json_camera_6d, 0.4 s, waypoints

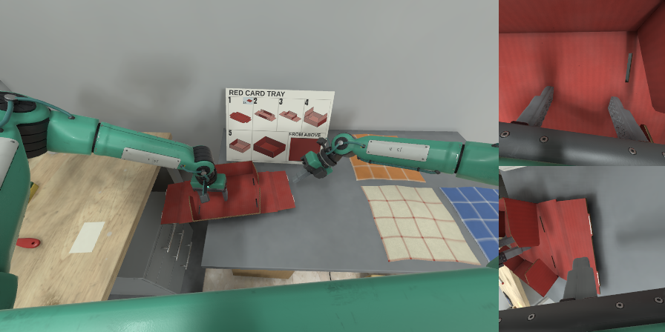R 173 49 737, -64 55 54, 76 34 55, 0. L -132 117 746, 5 63 77, -99 -4 9, 76. Base. Head -4 50. Camera 1525, 0 -64 -77
{"right": {"position": [0.173, 0.049, 0.737], "rotation": [-0.114, -0.762, 0.638, 0.763, 0.344, 0.548], "gripper": 0.000}, "left": {"position": [-0.132, 0.117, 0.746], "rotation": [-0.088, 0.772, -0.630, -0.995, -0.037, 0.094], "gripper": 0.076}, "base": [0.000, 0.000, 0.000], "head": [-0.076, 0.878]}

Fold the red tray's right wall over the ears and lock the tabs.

{"right": {"position": [0.190, 0.065, 0.753], "rotation": [-0.118, -0.764, 0.635, 0.741, 0.358, 0.568], "gripper": 0.000}, "left": {"position": [-0.133, 0.118, 0.748], "rotation": [-0.089, 0.775, -0.626, -0.990, 0.003, 0.143], "gripper": 0.076}, "base": [0.000, 0.000, 0.000], "head": [-0.076, 0.878]}
